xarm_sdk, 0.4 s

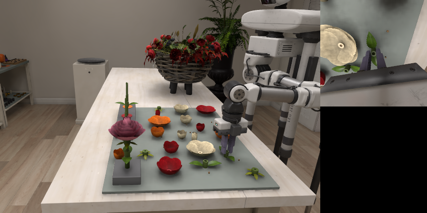R 569 314 939, 0 0 -100, -100 2 0, 16. Base. Camera 1053 999 1381, -29 -90 -33, -96 29 4
arm.set_servo_cartesian([569.2, 313.7, 939.5, -179.7, 0.1, -91.4])
arm.set_gripper_position(122)
base.move(0.0, 0.0, 0.0)

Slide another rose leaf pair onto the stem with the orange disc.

arm.set_servo_cartesian([576.9, 298.7, 981.8, -179.7, 0.0, -87.4])
arm.set_gripper_position(120)
